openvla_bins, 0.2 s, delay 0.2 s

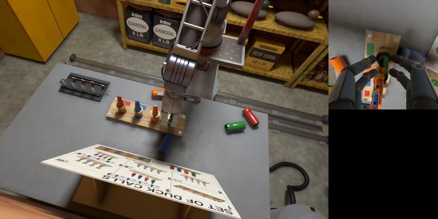R 14 25 753, -12 53 84, -7 84 -54, 33, tips 18 -23 147, 18 26 147, -18 22 146, -18 -22 147. Camera 1583, 6 -53 -85

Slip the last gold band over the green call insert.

128 128 128 128 128 128 88 128 125 128 128 130 128 128 132 128 128 124 128
